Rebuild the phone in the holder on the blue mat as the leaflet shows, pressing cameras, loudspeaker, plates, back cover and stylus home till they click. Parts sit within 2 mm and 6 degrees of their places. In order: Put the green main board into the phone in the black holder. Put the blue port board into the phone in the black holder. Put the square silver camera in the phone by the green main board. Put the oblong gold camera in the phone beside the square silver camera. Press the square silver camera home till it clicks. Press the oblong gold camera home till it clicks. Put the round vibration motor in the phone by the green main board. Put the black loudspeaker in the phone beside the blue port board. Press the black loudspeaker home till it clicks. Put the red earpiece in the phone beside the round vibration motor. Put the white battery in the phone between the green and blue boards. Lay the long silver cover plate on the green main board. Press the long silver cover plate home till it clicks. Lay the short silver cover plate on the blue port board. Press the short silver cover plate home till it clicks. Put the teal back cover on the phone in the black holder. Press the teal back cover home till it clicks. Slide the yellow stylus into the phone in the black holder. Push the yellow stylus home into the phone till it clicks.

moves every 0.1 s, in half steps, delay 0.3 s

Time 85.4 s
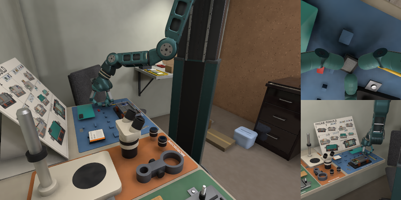C522 R440585437500600500593500537023t500480636i517510636m483510636e519512429

R568488471498490499500
R563498476498490499500t500502499m503498498
R550506481500492500500t500501499m502499498
R532512488m502499499
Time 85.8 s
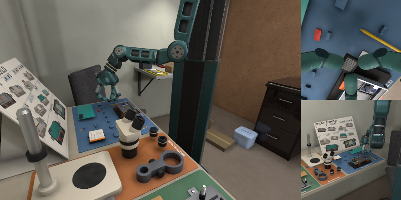C522 R450576432500600501591500542023t500480636i517510636m483510636e531514426

R514510493500498500500
hold
hold
R500500500
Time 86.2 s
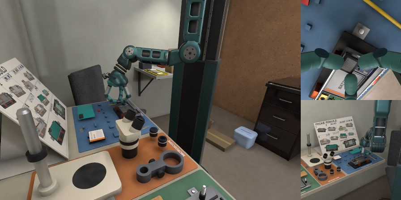C522 R462577428500600500588500547023t500480636i517510636m483510636e542514424

hold
R502502501
R502506501499500497500
R503508499i499499499m501499499
R500506500
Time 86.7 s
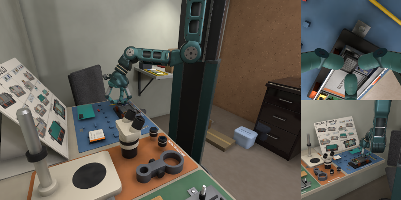C522 R462577428500600500588500547023t500480636i517510636m483510636e542514424

R500504500t500500501
R500502500i500499499m501499499
Rm500499499
Rt500500499
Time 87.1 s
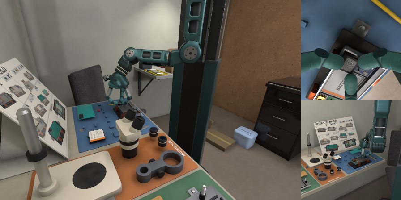C522 R462579428501600500588499547024t500480636i517510636m483510636e542514424

hold
Rt500501499i499500500m501499500
hold
Rm501500500
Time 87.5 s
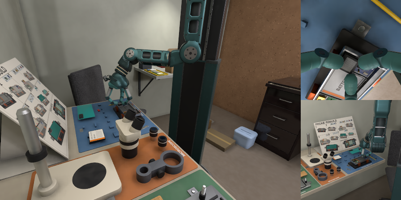C522 R462579428501600500588499547024t500480636i517510635m483510635e542514424

Rt500499500i501500500m499501500
Rt500497501i502501501m497501501
Ri503502501
Rt500498500
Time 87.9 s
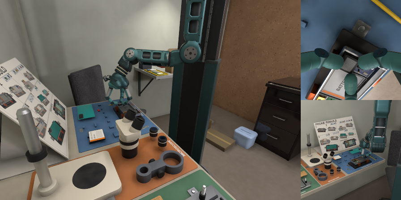C522 R462579428501600500588499547024t500480636i517510636m483510636e542514424

Rt500499500
hold
hold
R500498500
R500494500
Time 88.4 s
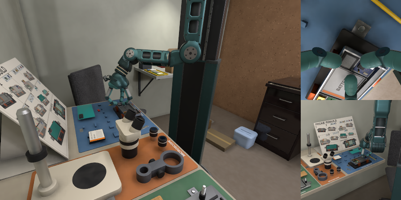C522 R462579428501600500588499547030t500477637i520512637m480511637e542514424

R500486500
R500480500
R500482500
R500490500
hold
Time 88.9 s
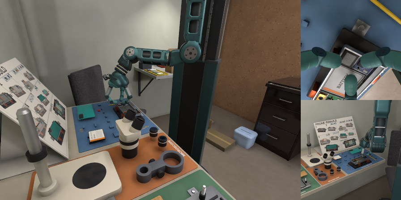C522 R462577428501600500588499547030t500477637i520512637m480511637e542514424

hold
hold
R492492503504500506500t500495500i504502500m495503500
R486484507506500511500t500490501i509505502m490506502
R485482509508500512500t500487506i513508509m486508509
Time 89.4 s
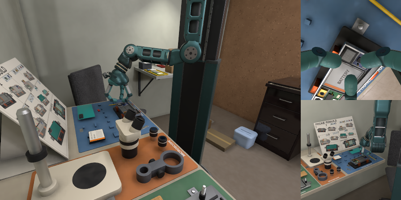C522 R462575428501600500588499547030t500477637i520512637m480511637e542514424

R485482509508500512500t500483515i512507513m485509515
R483486508508500512500t500482514i516509513m485509513
R483490508508500512500m490506507
R483492510508500512500
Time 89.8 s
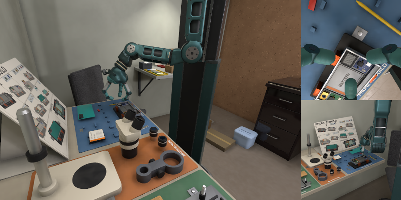C522 R459571429492600505588504547059t500463644i532519645m467519645e544514424

R483494510508500512500
R483498510508500512500
R483500508508500512500t500499500
R486500507506500511500
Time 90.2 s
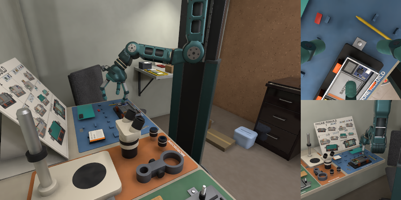C522 R455570431485598510587509548083t500451653i543525652m457525652e545514424

R489500504505500509500
hold
hold
hold
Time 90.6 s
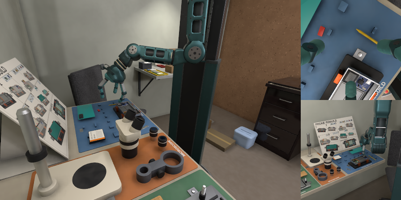C522 R451569433476596515586514548084t500450653i543525652m457525652e546514424

R499508502
R498514504
R499512502
R500508500
R503508499
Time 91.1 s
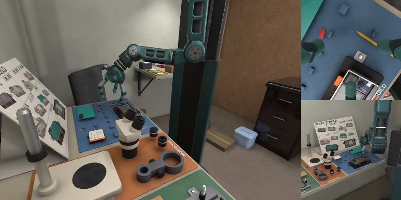C522 R451570433476596515586514548084t500450653i543525652m457525652e546514424

R503508499
R502510501
R500512500502498501500m497501501
R500512500
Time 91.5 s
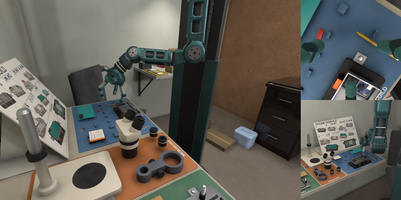C522 R451572434475596515586515548083t500450653i543525652m458524652e546514424

R500514500m496502502
R499514502m495503502
R499514502m494504503
hold
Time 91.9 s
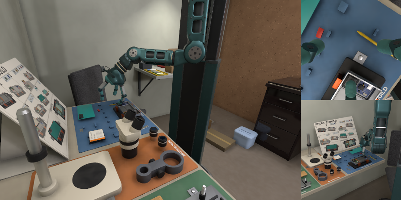C522 R452572433475596515586515549082t500450653i543525652m459524651e546514424

Rm493504503
R499512502
R496502498500496500500m492505503
R492492494499490497500m491505503
R486490487494482493500
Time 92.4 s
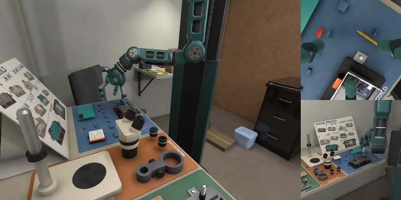C522 R452573433476596514586514549082t500450653i543525652m459524651e545514424

R482492481491476490500
R480494480490474487500m503498499
R480498480489472484500m505497498
R478502480489472484500m505497498
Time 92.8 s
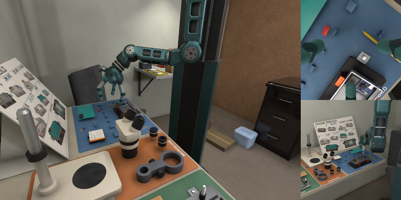C522 R450571431479597509582512556088t500450653i543525652m451528655e542514424

R478506480487472485500
R478512480487472485500
R479516482489472484500
R480522480489472484500
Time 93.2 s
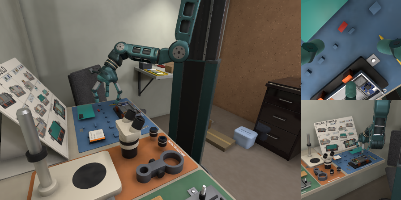C522 R446571427489599499570509571085t500450653i543525652m456525653e530514426

R480524480489472486500
R483520484490476487500
R486516487491482490500
R491512490494488493500
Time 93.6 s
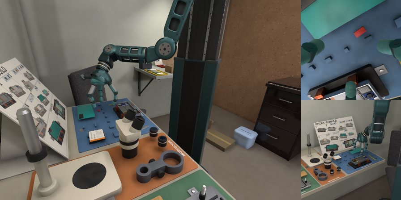C522 R442575422502599489554508583084t500450653i543525652m456525653e516511429

R496508494497492497500
R499502497498496499500
R498500499
hold
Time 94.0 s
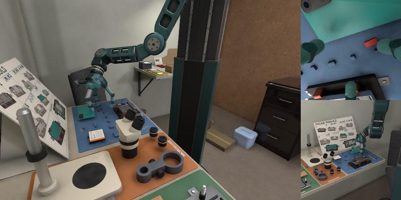C522 R439579419510598485544509589084t500450653i543525652m456525653e504507432

hold
R502508501501500498500
R502516501
R500516500
R500512500
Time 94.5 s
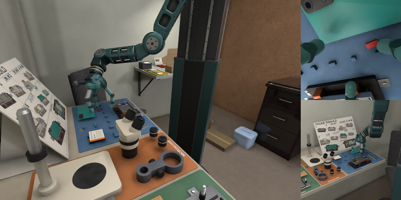C522 R439579419510598484543510590084t500450653i543525652m456525653e503506432

R502506495
R506500492
R509500489
R509500489
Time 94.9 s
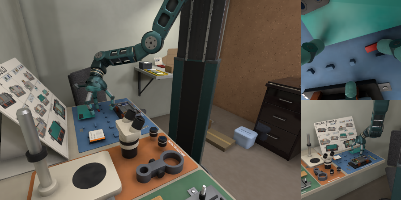C522 R439582419511598485543509590084t500450653i543525652m456525653e501505432

R507500488
R507500490
R505500493
hold
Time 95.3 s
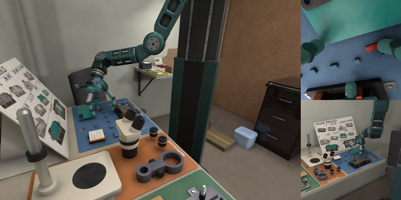C522 R441582417511598485543509590085t500450653i544525652m456525653e504506431

R498494504
R495486507
R496474505
R497464503
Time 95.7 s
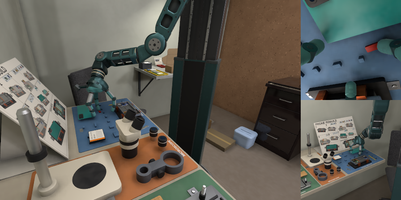C522 R442581416511598485543509590085t500450653i544525652m456525653e505507430

R501474503
hold
R500500500
hold
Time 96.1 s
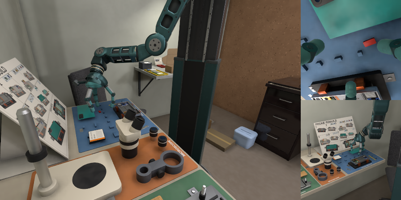C522 R441576417511598485543509590085t500450653i544525652m456525653e506507430

hold
hold
R498500510506496501500
R495498522512492503500
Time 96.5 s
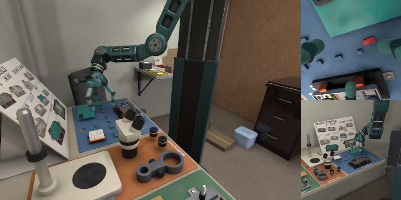C522 R441576417511598485543509590085t500450653i544525652m456525653e506507431

R492498529518490504500
R492500534523488503500
R491504535524486504500
R492508538524488504500
R494510534523488503500
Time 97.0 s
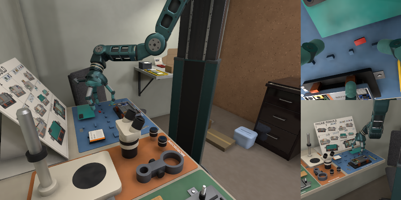C522 R440575421510599493539503592085t500450653i544525652m456525653e505507431

R494512528518490504500
R493512521514492502500
R496508514510494502500
R499504506
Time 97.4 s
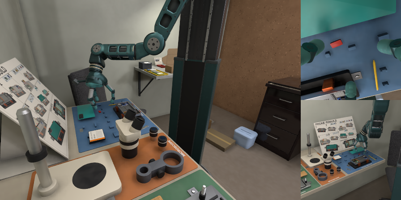C522 R438577430507599512529486595085t500450653i544525652m456525653e503506430

hold
R500500500
hold
R498502499
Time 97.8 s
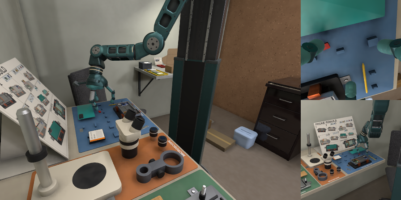C522 R437579433505598518526481595085t500450653i544525652m456525653e503506430

R498508499
R499514497
R501514498
R502512501
R505506504500502500500
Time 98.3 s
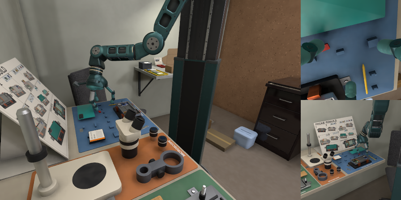C522 R437580433505598518527481595085t500450653i544525652m456525653e502506430

R510502507
R514500508
R514500508
hold
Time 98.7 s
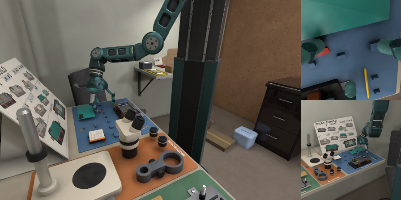C522 R437582433505598518527481594085t500449653i544525652m456525653e502506430

hold
R496494498
R495486496
R495472496
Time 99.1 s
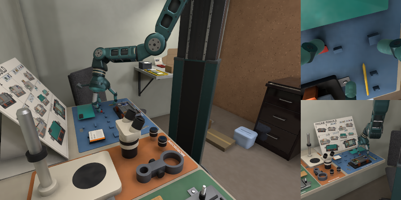C522 R439582434505598518527481594085t500449653i544525652m456525653e505507430

R497466497
R498474499
hold
hold
